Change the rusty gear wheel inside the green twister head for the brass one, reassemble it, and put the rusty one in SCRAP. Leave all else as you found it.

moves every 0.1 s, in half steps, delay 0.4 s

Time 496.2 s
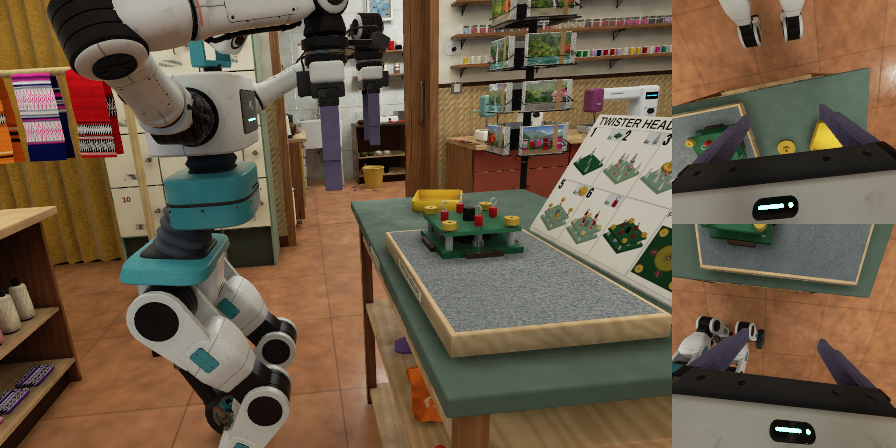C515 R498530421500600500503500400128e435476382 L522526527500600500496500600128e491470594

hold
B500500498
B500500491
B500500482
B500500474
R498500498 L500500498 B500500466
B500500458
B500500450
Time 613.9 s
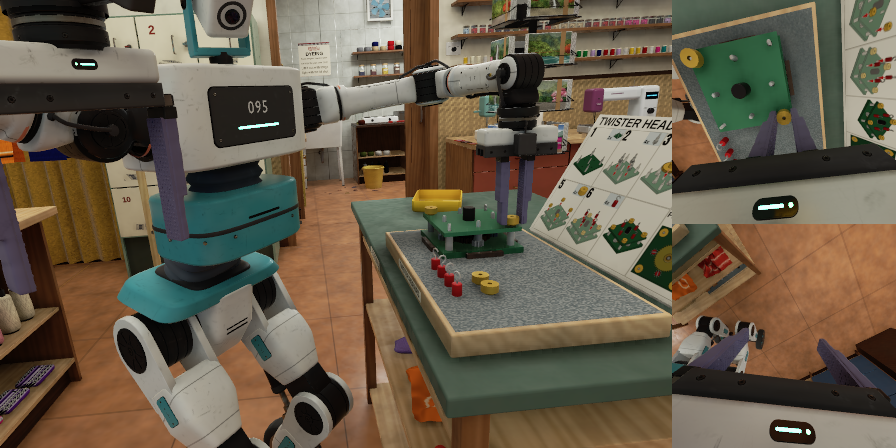C515 R449530339500600500443500418128e375477345 L580559446500600500600500504025e557494517

L500500500500508500500
L500500500500550500500
L500500500500596500500
L500500500500616500500
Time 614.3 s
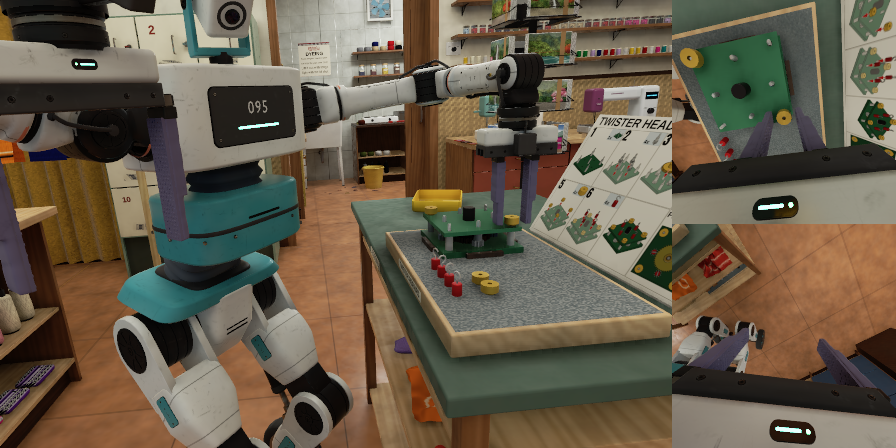C515 R449530339500600500443500418128e375477345 L580559446500600500600500504041e557494517

L500500500500618500500
L500500500500618500500
L500500500500618500500e500496502
L500500500500618500500
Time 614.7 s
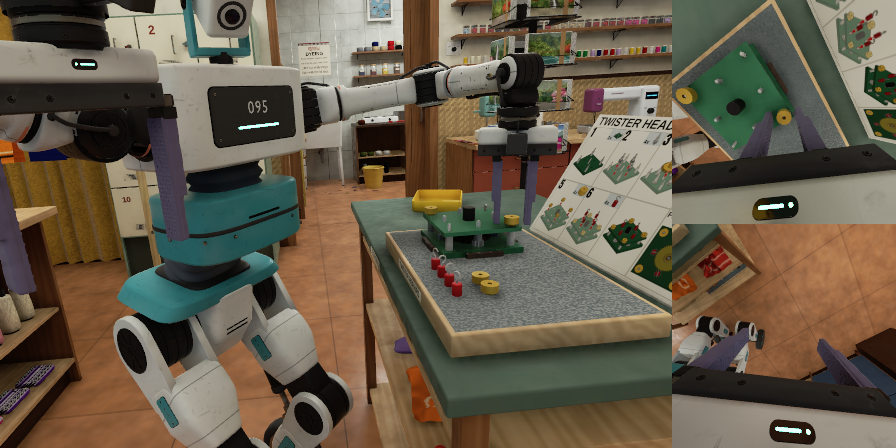C515 R449530339500600500443500418128e375477345 L580559446500600500590500457041e557495517

L500500500500620500500
L500502500500620500500
L502500500500618500500
L500498500500618500500
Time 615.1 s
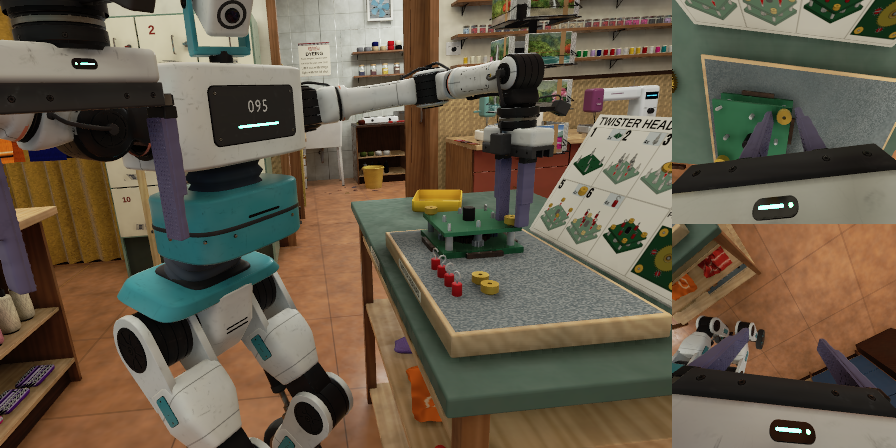C515 R449530339500600500443500418128e375476345 L580559446500600500523500403041e557495517

L500500500500618500500
L500500500500618502500
L500500500500618502500e500498498
L500500500500620500500
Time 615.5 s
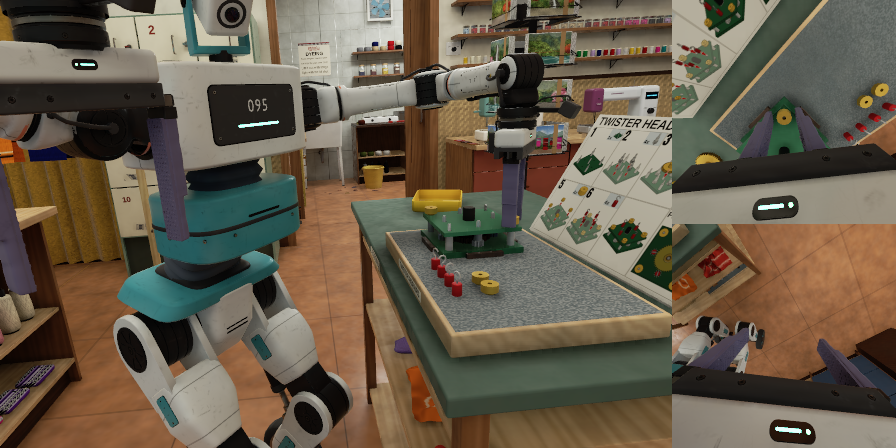C515 R449530339500600500443500418128e375476345 L580559446500600500438500422041e557496517

L500500500500620500500
L500500500500618500500
L500500500500618500500
L500500500500618500500
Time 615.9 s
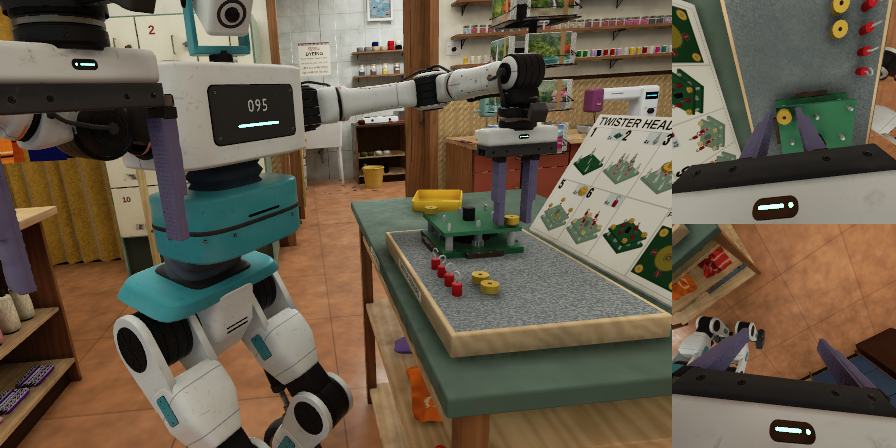C515 R449530339500600500443500418128e375476345 L580559446500600500400500500041e557497517

L500500500500618500500
L500500500500618500500e500496498
L500500500500612500460
L500500500500570500460
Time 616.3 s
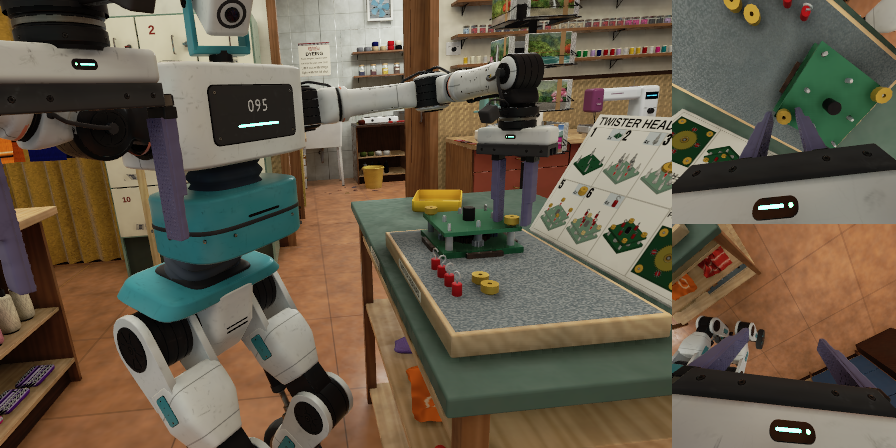C515 R449530339500600500443500418128e375476345 L580559446500600500438500578041e557498517

L500500500500524500460
L500500500500502500460
hold
hold
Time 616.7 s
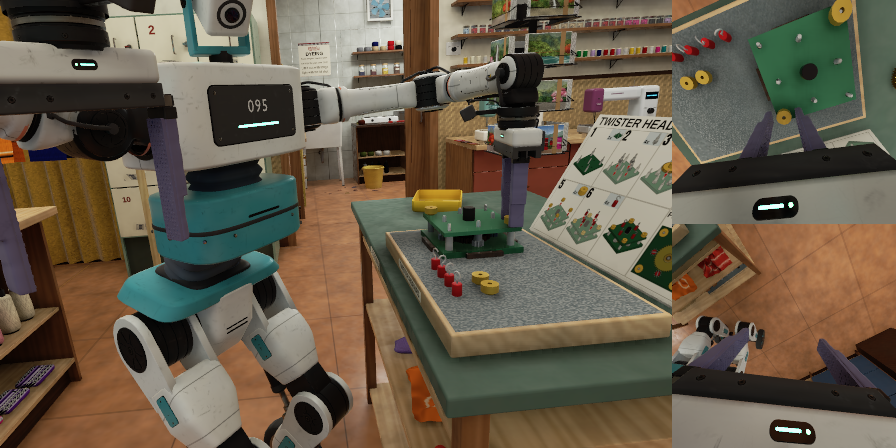C515 R449530339500600500443500418128e375476345 L580559446500600500516500599041e557498517

L500500500500492500500
L500500500502450500500
L500500500502406500500
L500500500500386500500
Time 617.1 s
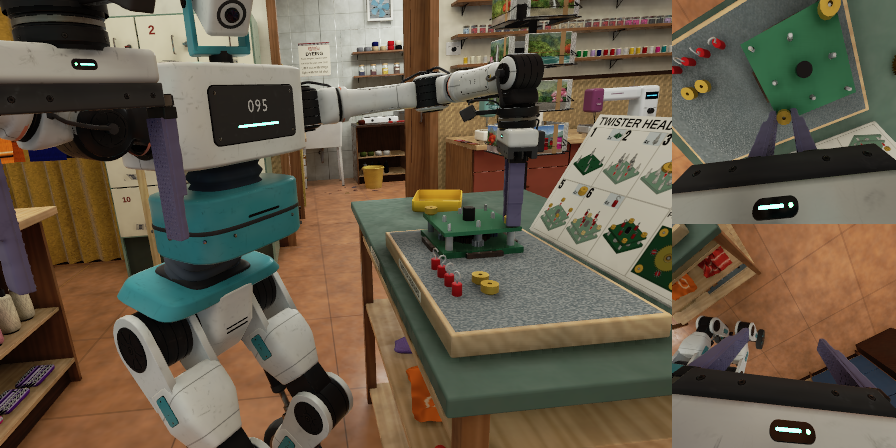C515 R449530339500600500443500418128e375476345 L580559446500600500520500598026e557498517

L500500500500382500500
L500500500500380500500e500494498
L500500500500380500500
L500500500500382500500
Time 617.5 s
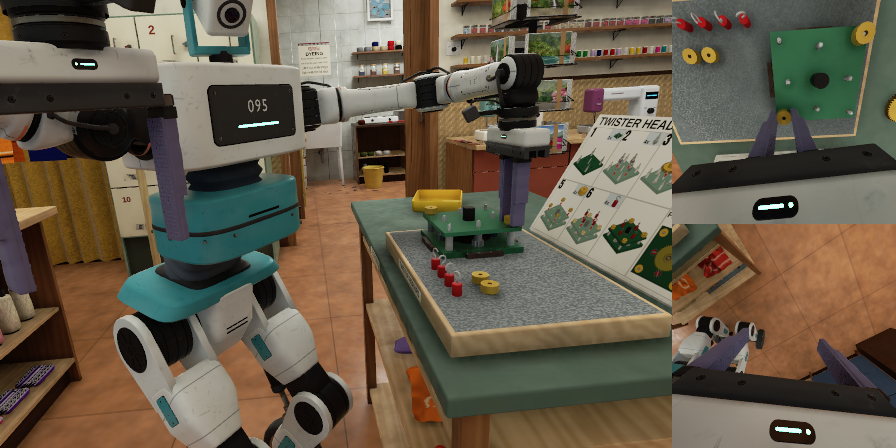C515 R449530339500600500443500418128e375476345 L580559446500600500483500599026e557498517

L500500500500382500500
L500500500500382500500e500494498
L500500500500382500500
L500500500500380500500
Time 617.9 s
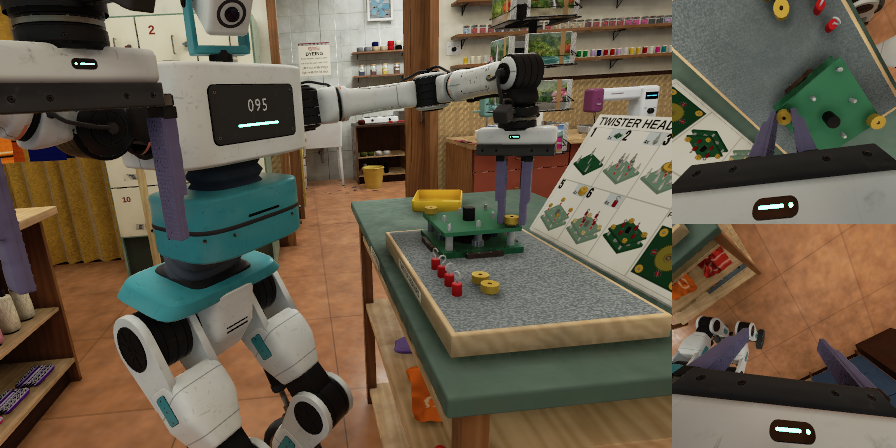C515 R449530339500600500443500418128e375476345 L580559446500600500412500548026e557497517

L500500500500380500500
L500500500500382500500
L500500500500382500500e498490502
L500500500500380500500
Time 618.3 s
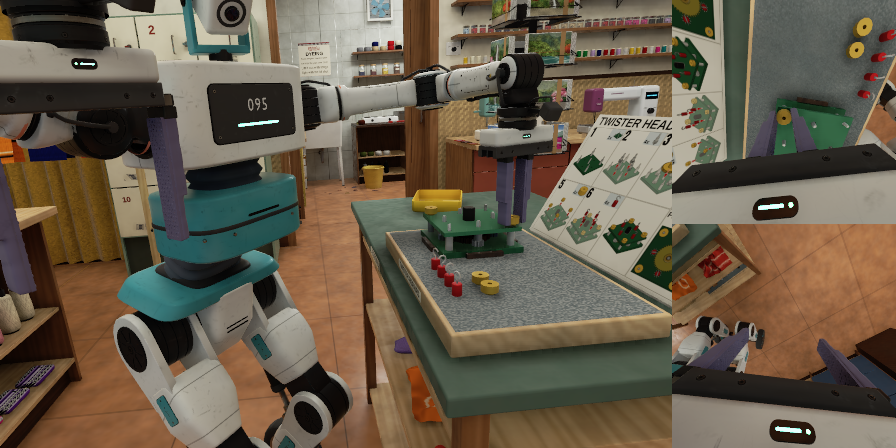C515 R449530339500600500443500418128e375476345 L580559446500600500413500451026e557496517

L500500500500380500500
L500500500500382500500
L500500500500382500500
L500500500500382500500
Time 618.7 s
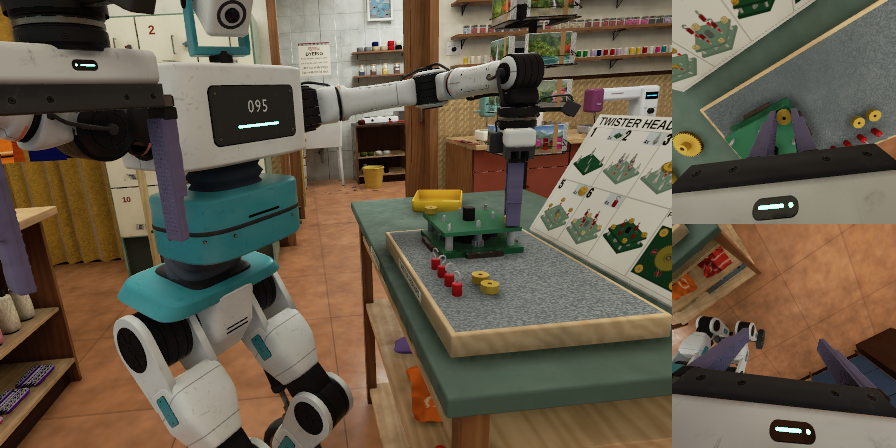C515 R449530339500600500443500418128e375476345 L580559446500600500484500401026e557496517

L500500500500380500500
L500500500500380500500
L500500500500390500500e500490498
L500500500500432500500
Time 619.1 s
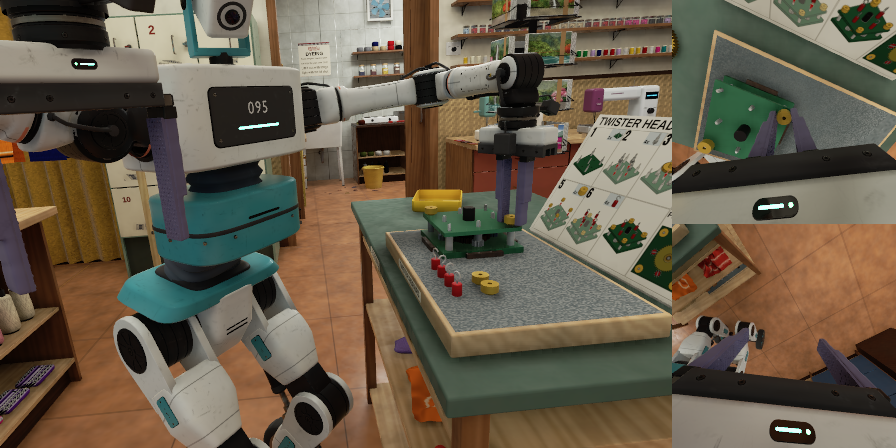C515 R449530339500600500443500418128e375477345 L580559446500600500567500426026e557495517

L500500500500476500500
hold
hold
L500500500500500500516
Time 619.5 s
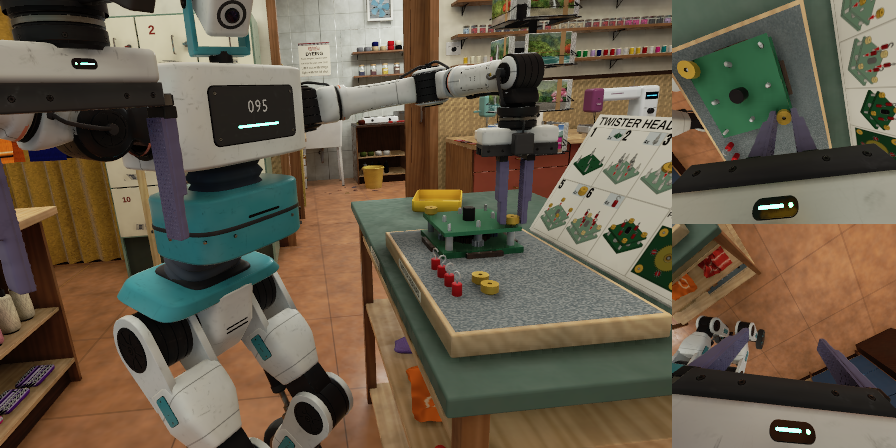C515 R449530339500600500443500418128e375476345 L580559446500600500600500499026e557494517

hold
hold
hold
L500500500500508500500
L500500500500550500500
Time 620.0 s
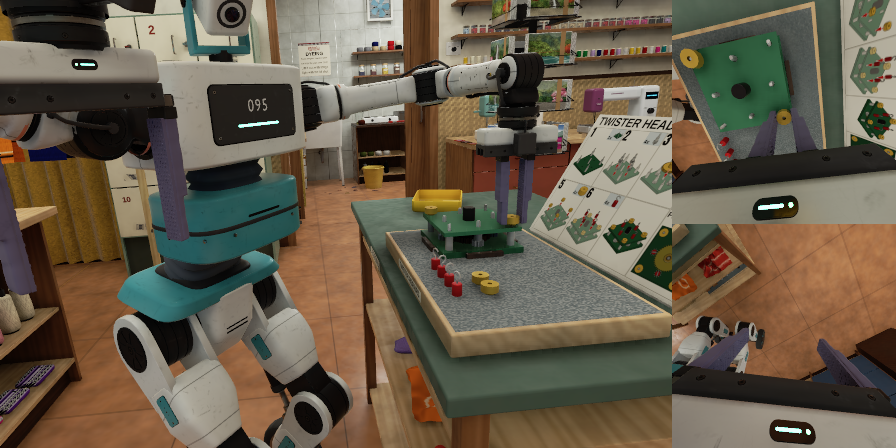C515 R449530339500600500443500418128e375476345 L580559446500600500600500504027e557494517

L500500500500594500500
L500500500500614500500
L500500500500618500500
L500500500500620500500
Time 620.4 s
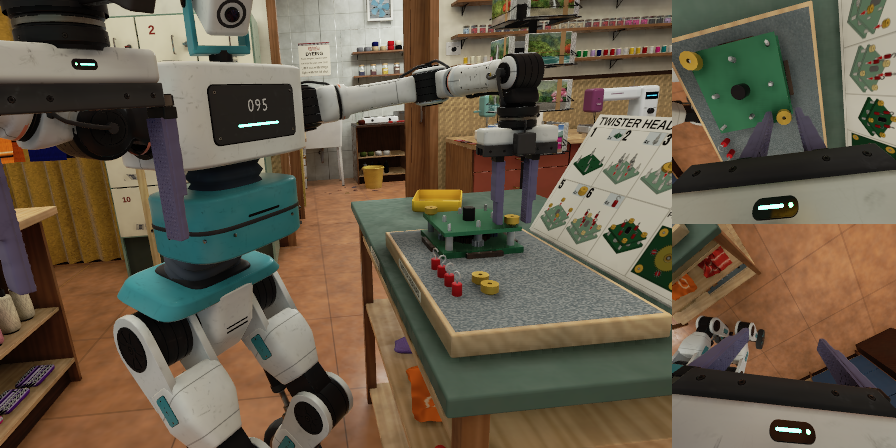C515 R449530339500600500443500418128e375476345 L580559446500600500600500497042e557494517

L500500500500620500500
L500500500500618500500e500498498
L500500500500618500500
L500498500500618500500
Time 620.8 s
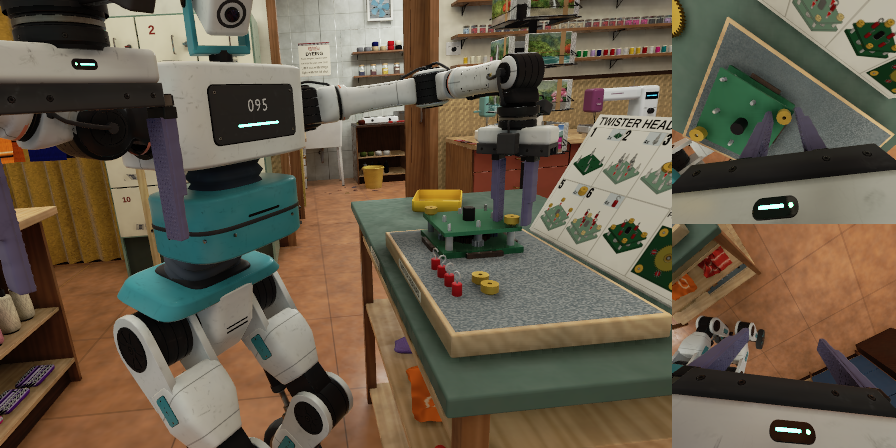C515 R449530339500600500443500418128e375476345 L580559446500600500563500422042e557495517

L500500500500618500500
L500500500500620500500
L500500500500620500500
L500500500500618502500
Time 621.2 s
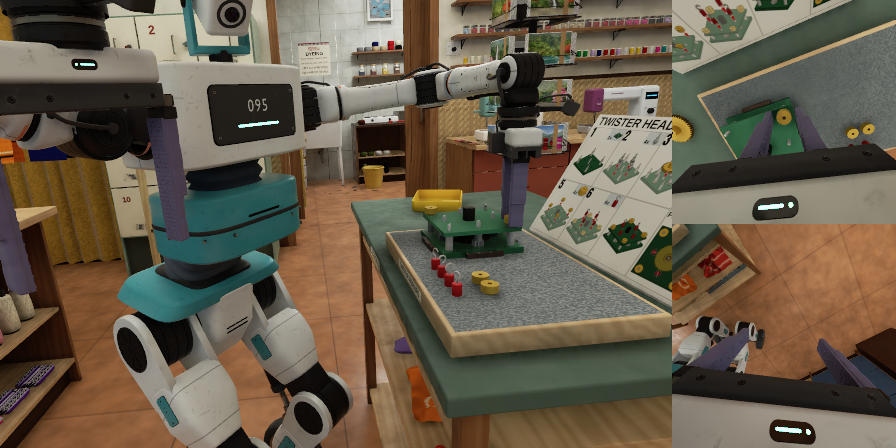C515 R449530339500600500443500418128e375476345 L580559446500600500478500402042e557496517

L500500500500618502500e500500500
L500502500500618500500
L500500500500618500500
L500500500500620500500
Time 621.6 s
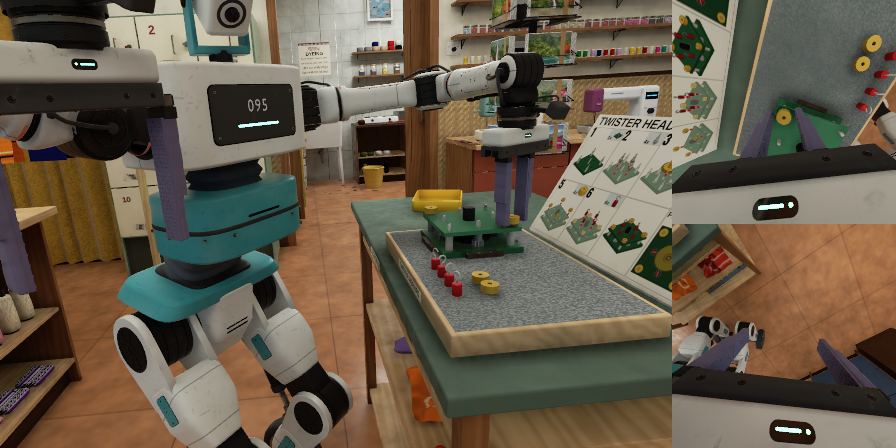C515 R449530339500600500443500418128e375476345 L580559446500600500415501447042e557497517

L500500500500620500500
L500500500500618500500e500496498
L500500500500618502500
L500498500500618502500
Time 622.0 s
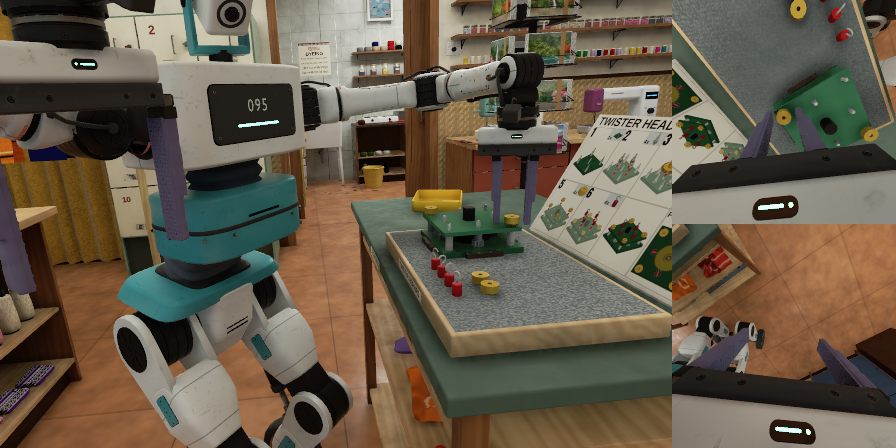C515 R449530339500600500443500418128e375476345 L580559446500600500410500543042e557497517

L500500500500610500460
L500500500500570500460
L500500500500524500460
hold
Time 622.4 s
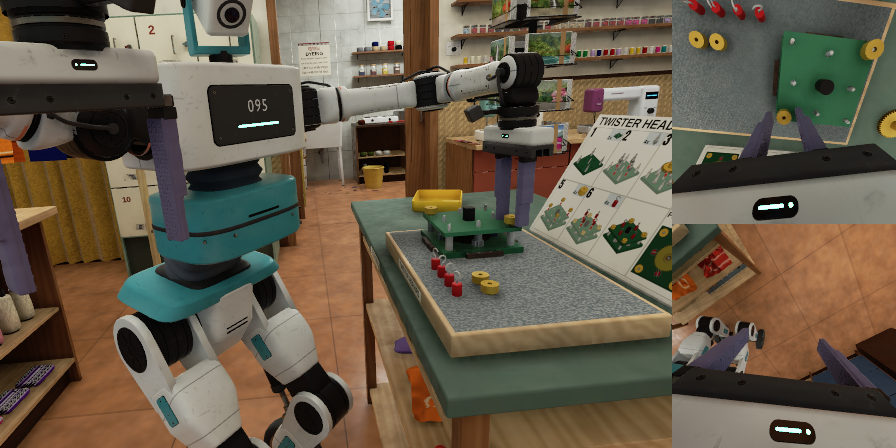C515 R449530339500600500443500418128e375476345 L580559446500600500478500598042e557497517

L500500500500500500467
hold
L500500500500492500500
L500500500500450500500
